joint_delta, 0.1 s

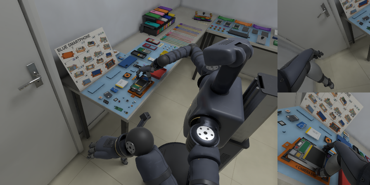R joints 75 67 -75 134 50 -83 78, 469 -240 44, 3 5 -100, 98 -18 2, 71, tips 15 3 124, 24 89 126, 6 89 125, -10 42 56, -22 42 51. L joints 86 100 -48 127 96 -87 29, 364 405 219, 0 0 -100, -100 0 0, 96, tips 15 12 123, 21 -106 124, 4 -106 125, -13 -107 122, -28 -104 102. Torso joints 543. Base. Camera 203 635 800, 23 -68 -69, -93 -37 7

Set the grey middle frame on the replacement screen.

R492504498511495501508486t502518500i499490500m500492500r500500500l500500500 B500500500
